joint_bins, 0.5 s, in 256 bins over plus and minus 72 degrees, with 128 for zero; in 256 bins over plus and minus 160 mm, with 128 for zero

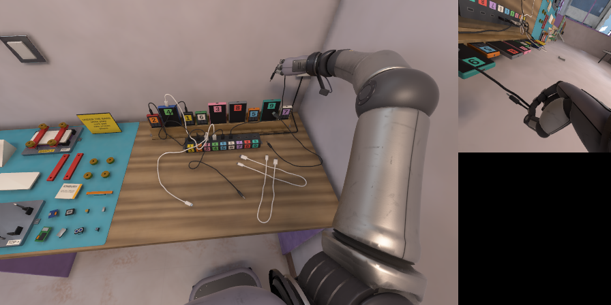R joints 127 32 -10 54 -112 56 4, 686 -367 1133, 88 -11 -45, 12 99 0, 0, tips 16 33 90, 16 41 91, 5 38 53, -9 36 47. Torso joints 818. Base. Head -15 53. Camera 123 -22 1483, 58 -15 -80, -26 -97 0

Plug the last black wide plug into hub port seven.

119 130 128 128 130 129 125 0 128 128 128 128 128 128 128 128 128 128 128 128 128 128 128 128 128 128
